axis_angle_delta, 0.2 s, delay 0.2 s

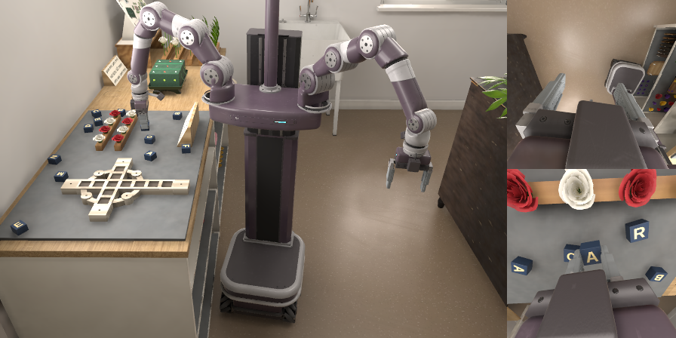R 1 -545 78, -1 0 -100, -95 -32 1, 35. L 397 503 161, 0 0 -100, 0 -100 0, 94. Base. Camera 1552 224 932, -82 -15 -55, -18 98 0

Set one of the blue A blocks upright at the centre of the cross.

right position: 11.3 1.2 1.8; rotation: -0.41 0.18 -0.89 2.7; gripper: 0.0
left position: 0.1 0.0 0.0; rotation: -0.92 0.37 -0.13 0.1
base: 0.0 0.0 0.0
